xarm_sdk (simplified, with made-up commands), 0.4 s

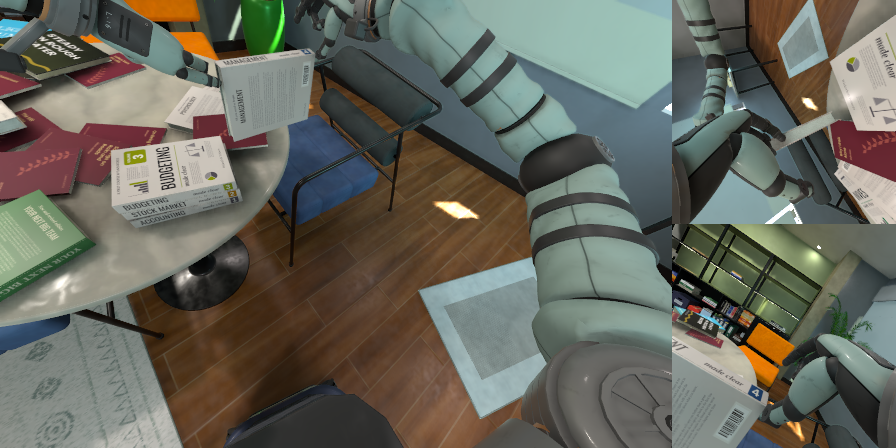R 754 -210 961, 44 39 -81, 83 16 53, 39, tips 10 4 104, 12 75 106, 5 37 63. L 686 -13 942, 73 -34 -60, 53 83 18, 41, tips 13 -3 104, 13 -76 105, 5 -36 62. Base. Head -24 35. Camera 278 -38 1133, 46 -34 -82, -38 -91 16
right.set_servo_cartesian([753.6, -209.9, 960.7, 146.9, -15.0, 110.5])
right.set_gripper_position(412)
right.move_thumb(9.9, 4.2, 103.7)
right.move_index(12.3, 75.2, 105.8)
right.move_middle(5.3, 36.7, 62.8)
left.set_servo_cartesian([686.1, -12.9, 941.8, 163.4, 51.3, 134.3])
left.set_gripper_position(428)
left.move_thumb(12.9, -2.7, 104.2)
left.move_index(12.9, -75.6, 105.4)
left.move_middle(5.4, -36.2, 62.0)
base.move(0.0, 0.0, 0.0)
head.move(-24.4, 35.1)

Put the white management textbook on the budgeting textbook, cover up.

right.set_servo_cartesian([750.6, -204.4, 964.1, 146.6, -16.1, 110.0])
right.set_gripper_position(393)
right.move_thumb(35.8, 6.1, 102.0)
right.move_index(12.4, 75.4, 105.8)
right.move_middle(5.4, 36.7, 62.9)
left.set_servo_cartesian([685.3, -16.5, 944.5, 163.6, 51.9, 134.9])
left.set_gripper_position(511)
left.move_thumb(12.9, -2.7, 104.1)
left.move_index(6.9, -91.6, 100.4)
left.move_middle(5.3, -36.1, 62.8)
base.move(-0.2, 0.1, 0.0)
head.move(-24.3, 35.0)
